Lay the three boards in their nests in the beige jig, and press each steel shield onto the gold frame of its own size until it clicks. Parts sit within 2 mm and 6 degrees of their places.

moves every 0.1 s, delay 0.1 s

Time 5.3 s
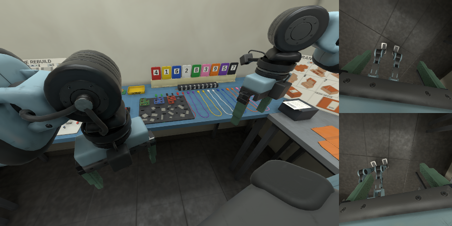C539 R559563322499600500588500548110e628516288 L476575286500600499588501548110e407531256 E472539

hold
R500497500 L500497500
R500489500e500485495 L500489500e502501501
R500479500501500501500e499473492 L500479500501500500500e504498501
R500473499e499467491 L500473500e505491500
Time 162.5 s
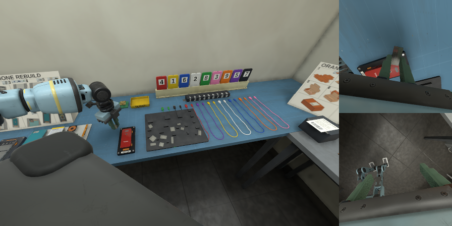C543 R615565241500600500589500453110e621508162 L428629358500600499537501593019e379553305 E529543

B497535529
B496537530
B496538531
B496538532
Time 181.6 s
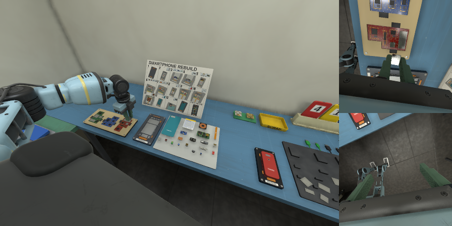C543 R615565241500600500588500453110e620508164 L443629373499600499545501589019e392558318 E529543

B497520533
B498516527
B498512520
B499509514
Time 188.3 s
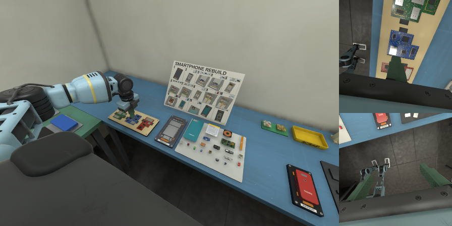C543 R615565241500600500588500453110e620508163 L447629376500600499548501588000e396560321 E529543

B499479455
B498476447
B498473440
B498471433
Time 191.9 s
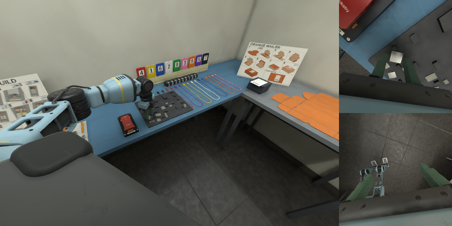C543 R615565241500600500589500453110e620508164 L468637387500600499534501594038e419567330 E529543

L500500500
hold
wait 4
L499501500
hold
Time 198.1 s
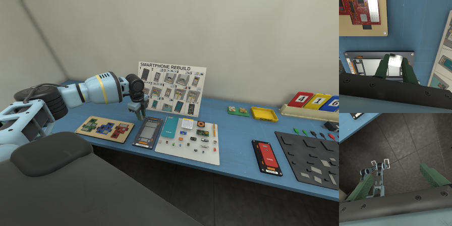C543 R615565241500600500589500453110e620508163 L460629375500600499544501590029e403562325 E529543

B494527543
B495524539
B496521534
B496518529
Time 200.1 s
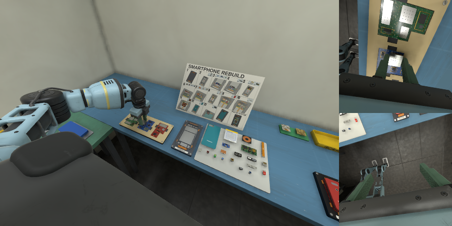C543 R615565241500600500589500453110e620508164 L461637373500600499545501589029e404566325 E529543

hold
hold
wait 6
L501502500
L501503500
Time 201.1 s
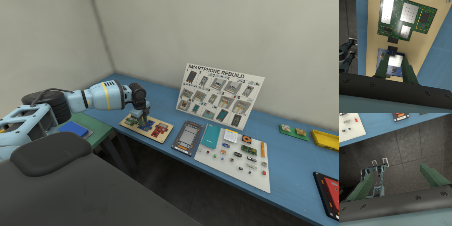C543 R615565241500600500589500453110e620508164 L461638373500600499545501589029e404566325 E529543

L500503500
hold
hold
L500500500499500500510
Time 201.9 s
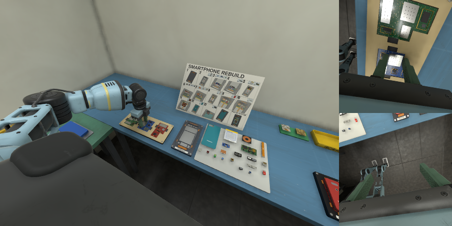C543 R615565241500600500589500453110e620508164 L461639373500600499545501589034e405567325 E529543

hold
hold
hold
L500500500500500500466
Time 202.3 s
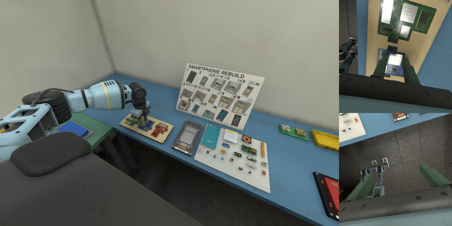C543 R615565241500600500589500453110e620508164 L461638373500600499545501589034e405566325 E529543

hold
hold
hold
hold
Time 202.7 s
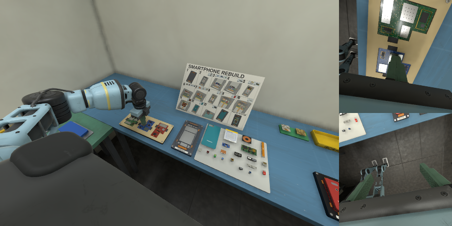C543 R615565241500600500589500453110e620508164 L461638373500600499545501589000e405566325 E529543

hold
L501501500
L501504500
L501508500
L501510499
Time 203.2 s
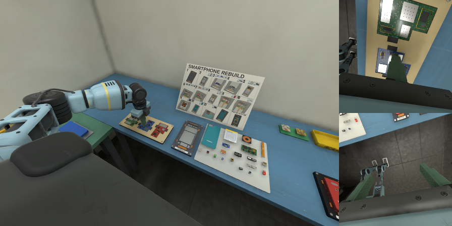C543 R615565241500600500589500453110e620508164 L462639373500600499545501589000e405566325 E529543

L500511499
L500512499
L500507499
L500497499
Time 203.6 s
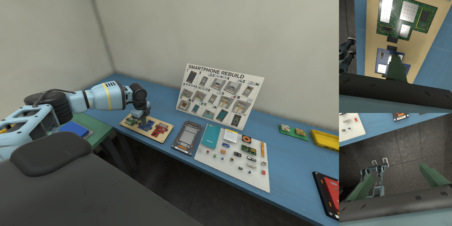C543 R615565241500600501589500453110e620508164 L462639374500600500545500590000e405567326 E529543

L498484500
L496468503
L495469502e494485500
L497485501
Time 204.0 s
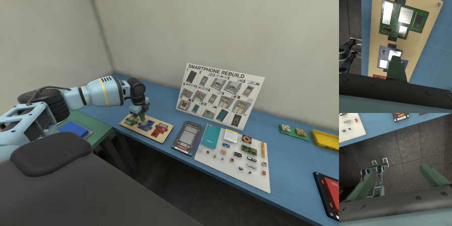C543 R614565241500600500589500453110e620508164 L461630374500600499545501589000e404564325 E529543

hold
L500500500
hold
hold
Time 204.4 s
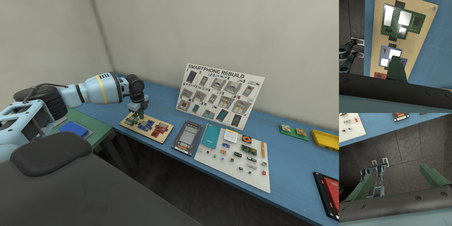C543 R615565241500600500589500453110e620508163 L460628374500600499545501589000e403562325 E529543

hold
L500510500
L501519500
L503522498
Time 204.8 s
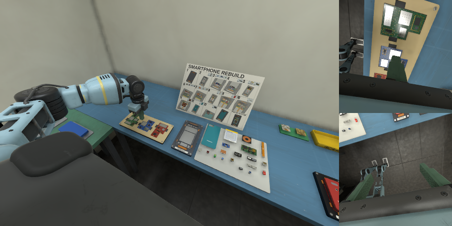C543 R615565241500600500589500453110e620508164 L460631374500600499545501589000e403563325 E529543

L505519498
L504515498
L502512499
L500512500
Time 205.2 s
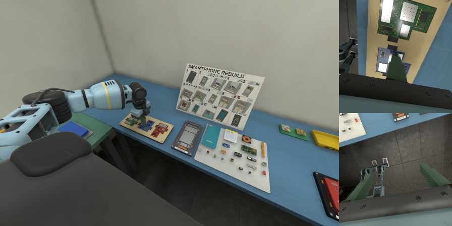C543 R615565241500600500589500453110e620508164 L462638373500600499545501589000e405566325 E529543

L500514500
L499515498
L498513498
L498503499
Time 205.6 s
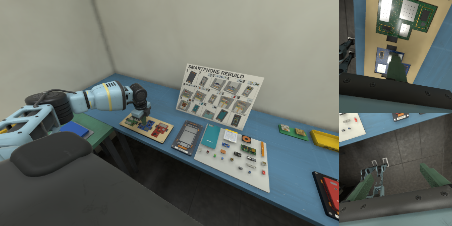C543 R615565241500600501589500453110e620508165 L462639374500600500545500590000e405567326 E529543

L498491499
L496475501
L495464502
L496475501e495487500
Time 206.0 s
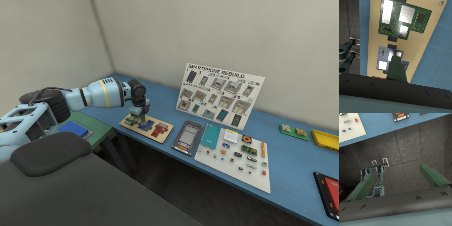C543 R614565241500600500589500453110e620508163 L461632374500600499545501589000e404565325 E529543

hold
hold
hold
hold
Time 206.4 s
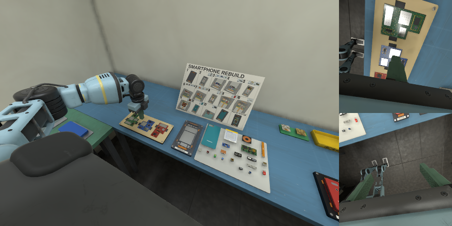C543 R614565241500600500589500453110e620508163 L460628374500600499545501589000e403562325 E529543

B500499499
B501497498
B501494497
B502492496
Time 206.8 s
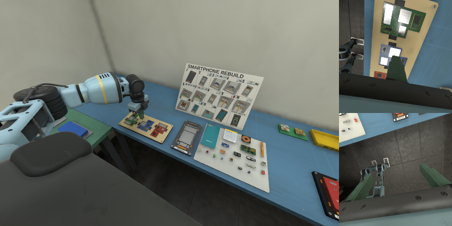C543 R615565241500600500588500453110e620508164 L461628374500600499545501589000e403562325 E529543

B502490495
B503488493
B503486492
B503484491
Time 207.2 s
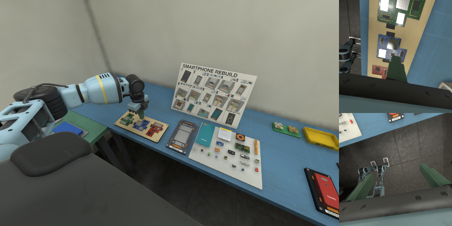C543 R615565241500600500589500453110e620508164 L461628374500600499545501589000e402562325 E529543

B504482490
B505480489
B505478488
B505476487
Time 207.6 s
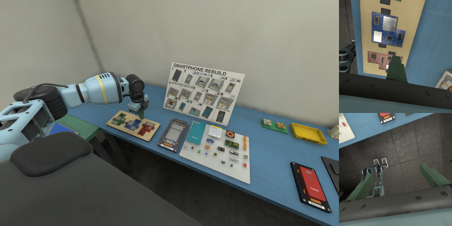C543 R615565241500600500589500453110e619508164 L461628374500600499545501589000e401562325 E529543

B505475485
B506473484
B506471484
B506469484
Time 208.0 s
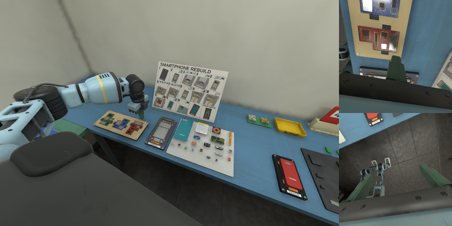C543 R615565241500600500589500453110e619508165 L461628374500600499545501589000e401562325 E529543

B507468482
B507467481
B507466481
B508464480
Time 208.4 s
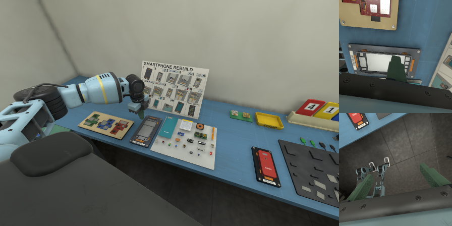C543 R615565241500600500589500453110e618508165 L460628374500600499545501589000e400562325 E529543

B508463479
B508463479
B508462479
B508461478
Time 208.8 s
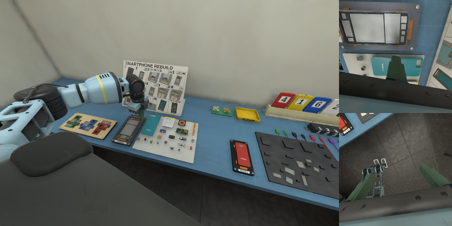C543 R614565241500600500589500453110e618508165 L460628374500600499545501589000e400562325 E529543

B508460478
B508460478
B508459477
B509459477
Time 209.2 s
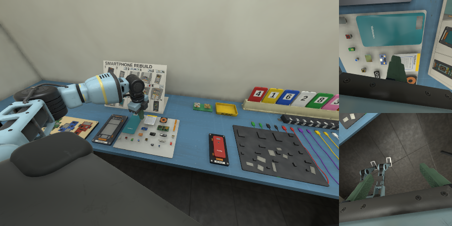C543 R614565241500600500589500453110e618508165 L460628374500600499545501589000e400562325 E529543

B509459477
B508459477
B508459477
B508460477
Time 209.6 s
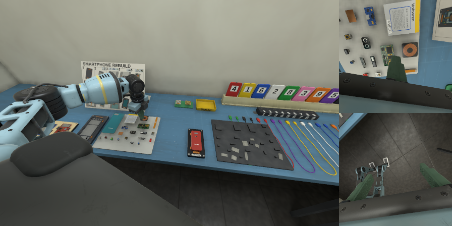C543 R614565241500600500589500453110e618508165 L460629374500600499545501589000e400562324 E529543

B509460478
B509460478
B508461478
B508462478
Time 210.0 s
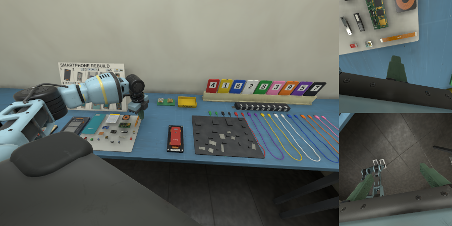C543 R614565241500600500589500453110e618508165 L460629374500600499545501589000e400562324 E529543

B508462479
B507463480
B507465481
B507466481
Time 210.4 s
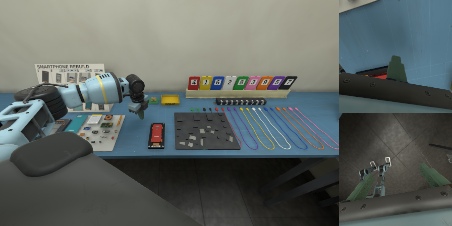C543 R614565241500600500589500453110e618508165 L460628374499600499545501589000e400562325 E529543

B507467481
B507468482
B507470483
B506471484
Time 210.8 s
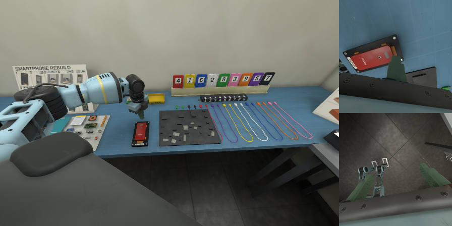C543 R614565241500600500589500453110e618508165 L460628374499600499545501589000e400562325 E529543

B506473485
B505475486
B505477487
B505478488
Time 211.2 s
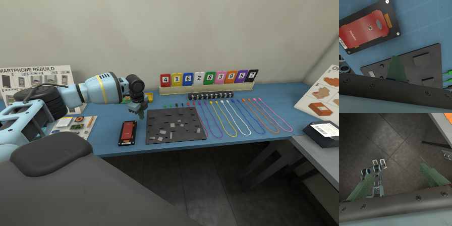C543 R614565241500600500589500453110e619508165 L460628374499600499545501589000e401562325 E529543

B505480489
B504482490
B503484491
L499500500 B503486492
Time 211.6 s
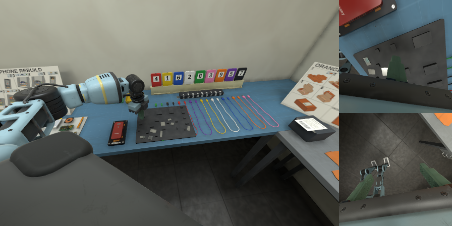C543 R614565241500600500589500453110e619508164 L460628374499600499545501589000e401562325 E529543

B503489493
B502491495
B501493496
B501495497
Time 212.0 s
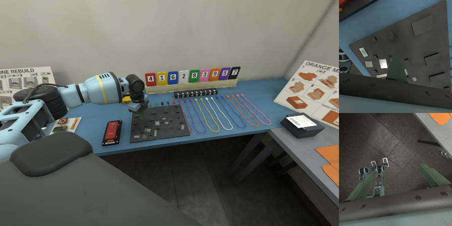C543 R614565241500600500589500453110e619508164 L460628374499600499545501589000e402562325 E529543

B501497498
hold
hold
hold
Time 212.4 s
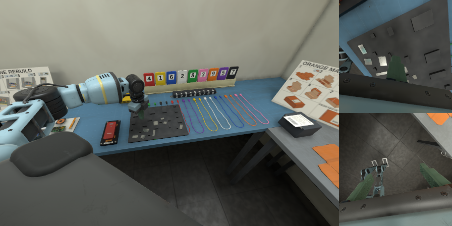C543 R614565241500600500589500453110e620508164 L460628374500600499545501589000e403562325 E529543

hold
hold
hold
L506501502500507500528
L512502505500515500500
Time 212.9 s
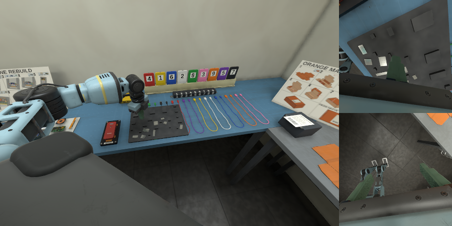C543 R614565241500600500589500453110e620508164 L460628374500600499545501589000e403562325 E529543

L519503508500518500500
L523503510500517500500
L527504510500517500500
L527504511500517500500
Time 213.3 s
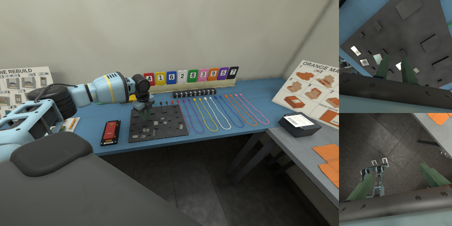C543 R615565241500600500589500453110e620508164 L468630377500600499565501576028e410564328 E529543

L527505511501517500500
L528505511501517500500
L528506510500518500500
L526508510500518500500
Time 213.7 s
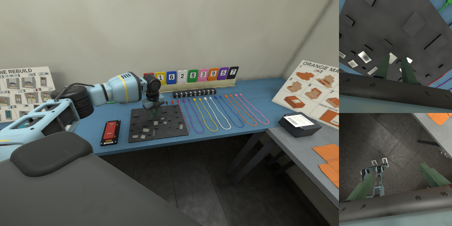C543 R615565241500600500589500453110e620508164 L480632382499600499582501557028e423566332 E529543

L519513508501517500500
L512516505501516500500
L505516502500510500500
L502513501
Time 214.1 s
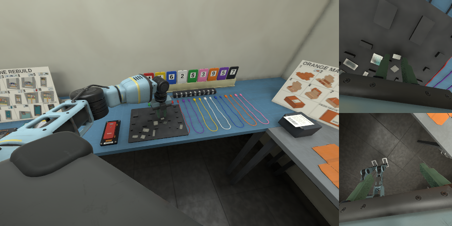C543 R614565241500600500589500453110e620508164 L488637385499600500594501534028e434568333 E529543

L500509500e502501500
L500506500
hold
hold
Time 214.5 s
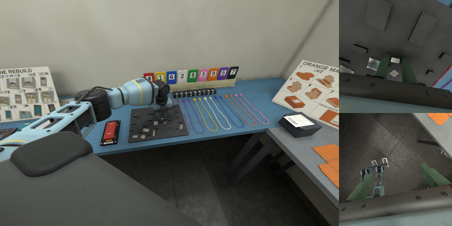C543 R614565241500600500589500453110e620508164 L489641386499600500595501532028e436569333 E529543

hold
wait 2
L500501500500500500489
hold
hold
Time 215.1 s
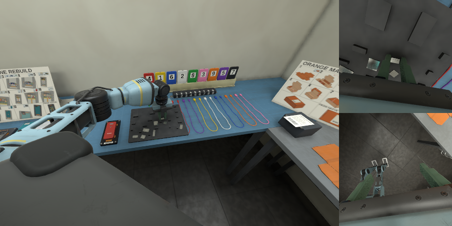C543 R615565241500600500589500453110e620508164 L489641386500600500595501532020e436569333 E529543

L499501500500500500496
L500498500
L500492500
L493484499500503500500
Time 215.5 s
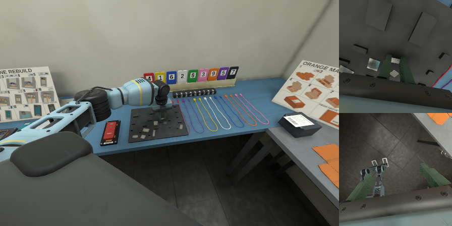C543 R614565241500600500589500453110e620508164 L489640385499600500595501532020e435569332 E529543

L481480497500508500500
L467482496500512500500
L456489495500514500500
L450495493499514500500
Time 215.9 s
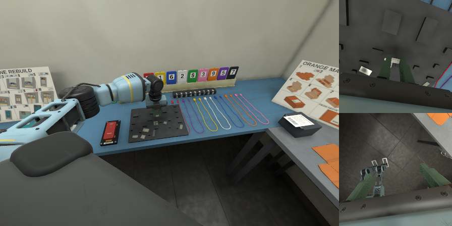C543 R614565241500600500589500453110e620508164 L479633384499600500598500519020e426566332 E529543

L449497492499514500500e456491488
L449497493500514500500
L449496493500513500500
L449496493500513501500
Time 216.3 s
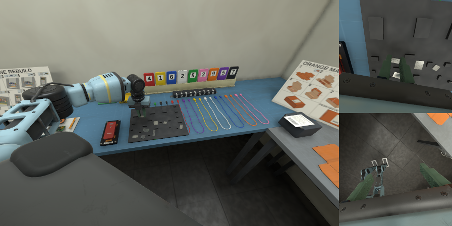C543 R614565241500600500589500453110e620508163 L456631381500600500600500498020e407562327 E529543

L449497493499513501500
L449497493499514500500
L449497493500514500500
L450497493500513500500
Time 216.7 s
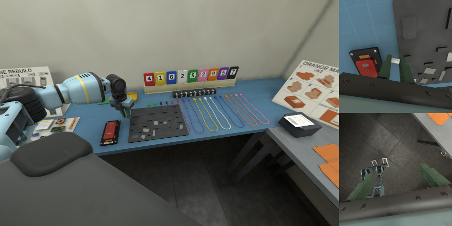C543 R614565241500600500589500453110e620508163 L434630377500600499597500478020e392559318 E529543

L452497493500513500500
L459497494500514500500
L469498495500514501500
L481499498500510501500
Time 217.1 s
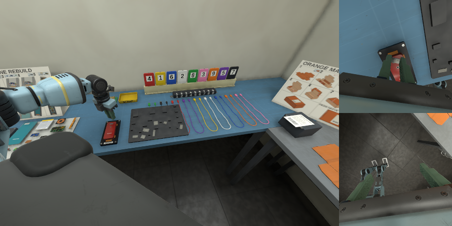C543 R614565241500600500589500453110e620508164 L415628374500600500591500458020e381556309 E529543

L492500499499505500500
hold
L501500500500500500500
hold
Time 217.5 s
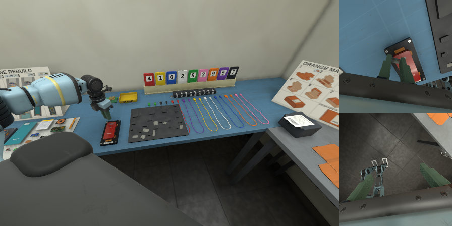C543 R614565241500600500589500453110e620508163 L412628374499600499588500452020e379555307 E529543

hold
hold
B500503502
B500506504
B500508506
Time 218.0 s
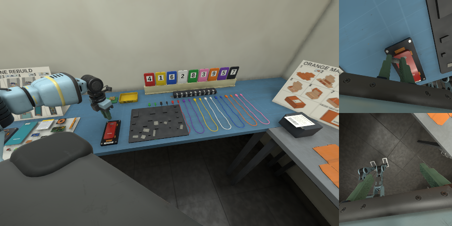C543 R614565241500600500589500453110e620508163 L412628374499600499588500452020e379555307 E529543

B500511508
B500514511
B500516513
B500518515
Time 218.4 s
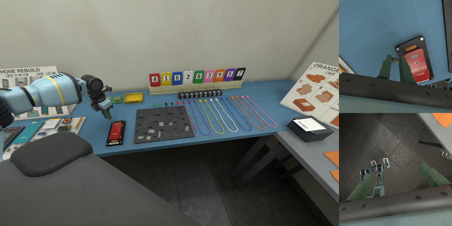C543 R614565241500600500589500453110e620508163 L412628374499600499588500452020e380555307 E529543

B500521516
B500523518
B499525520
B499528522
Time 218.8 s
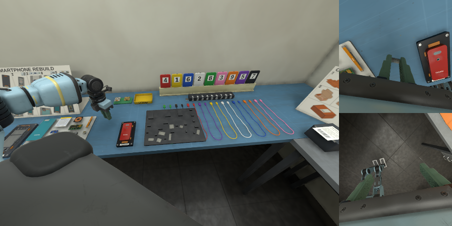C543 R614565241500600500589500453110e621508162 L412628374499600499588500452020e381555307 E529543

B499530523
B500532524
B500533525
B499534527
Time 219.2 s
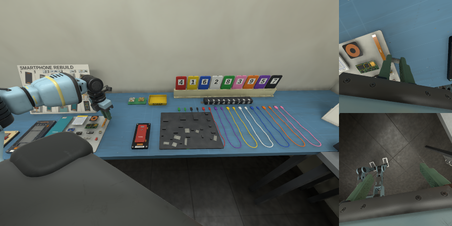C543 R614565241500600500589500453110e621508161 L412628374499600499588500452020e381555307 E529543

B499536528
B499537529
B499538529
B499539530
